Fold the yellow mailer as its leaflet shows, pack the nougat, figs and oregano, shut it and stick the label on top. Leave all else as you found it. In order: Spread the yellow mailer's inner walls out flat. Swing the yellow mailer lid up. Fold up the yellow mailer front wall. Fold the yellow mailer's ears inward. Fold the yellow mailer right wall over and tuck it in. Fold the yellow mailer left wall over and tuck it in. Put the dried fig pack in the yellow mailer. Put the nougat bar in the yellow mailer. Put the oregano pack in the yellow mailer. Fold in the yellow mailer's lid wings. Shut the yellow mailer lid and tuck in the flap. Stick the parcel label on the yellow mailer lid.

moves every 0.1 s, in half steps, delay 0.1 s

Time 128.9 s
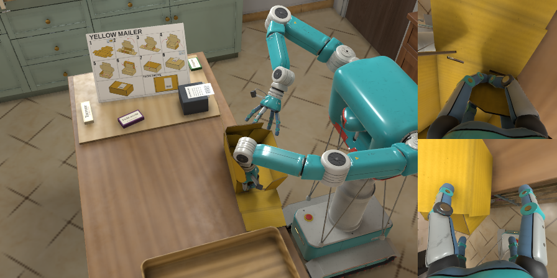C547 R547816560461573443550568554126t500424622i573500623m500573623r427500623e567757660 L529826495509599506467509406000t500506622i507500623m500492622r492500622e594776473

R498508496t500507503
Rt500508503
hold
Rt500509503
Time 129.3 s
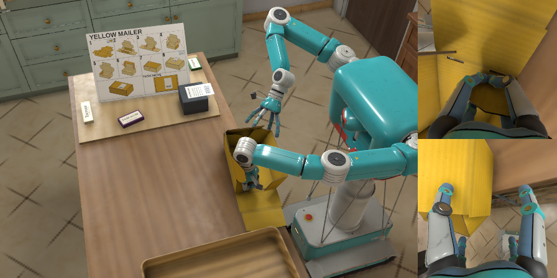C547 R547817559461572443549569553126t500424622i573500623m500573623r427500623e566757659 L529826495509599506467509406000t500506622i507500623m500492622r492500622e594776473

Rt500509504
Rt500510504
hold
Rt500510503
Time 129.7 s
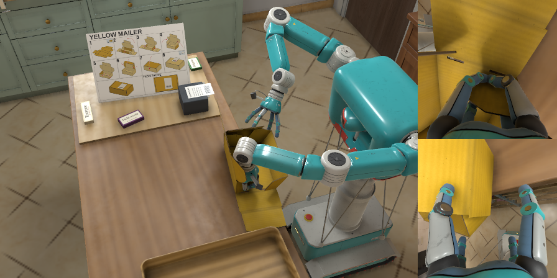C547 R547817559461572443549569553126t500425623i573500623m500573623r427500623e566757659 L529826495509599506467509406000t500506622i507500623m500492622r492500622e594776473

Rt500509502i498500500m500497500r503500500
R496504498t500513501i489500500m500489500r511500500
R492502497504498500500t500512500i489500500m500488500r511500500
R490502495502498502500t500511500i490500499m500489500r510500499
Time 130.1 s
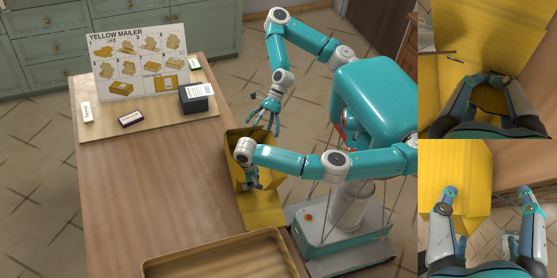C547 R547817559461572443549568554120t500432623i566500624m500565624r435500624e566757659 L529826495509599506467509406000t500506622i507500623m500492622r492500622e594776473

R490502497502498502500t500510500i491500499m500489499r510500499
R490502497t500510501i490500500m500489500r498500500
R490500495504498500500t500509501i489500500m500488500
R490500495504496502500t500509501i488500500m500488500
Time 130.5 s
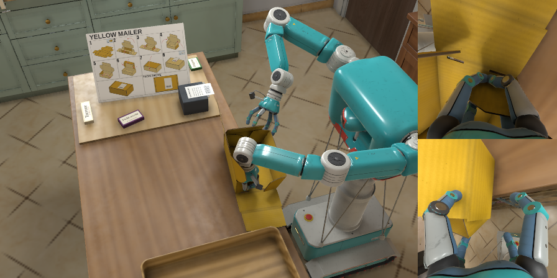C547 R545817558460572443547570554099t500440623i554500623m500552623r440500623e566757659 L529826495509599506467509406000t500506622i507500623m500492622r492500622e594776473

R488502495t500510500i489500500m500488500
R488502495502498500500t500510500i488500500m500488500
R490502495502498500500t500510500i488500500m500488500
R488502495504498502500t500510501i488500500m500488500
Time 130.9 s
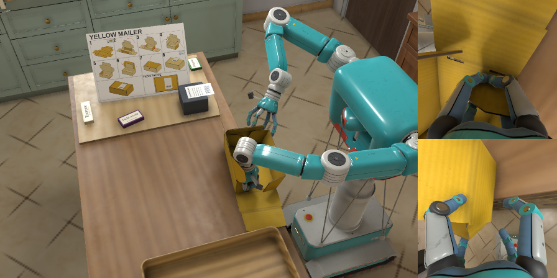C547 R543816557460571442545571555077t500448623i540500623m500538623r436500623e566757659 L529826495509599506467509406000t500506622i507500623m500492622r492500622e594776473

R488502495t500510501i487500500m500489500
R488502495502498500500t500509500i494500500m500495500
R490504495502496502500t500511500i494500500m500496500
R488504495504496502500t500512500
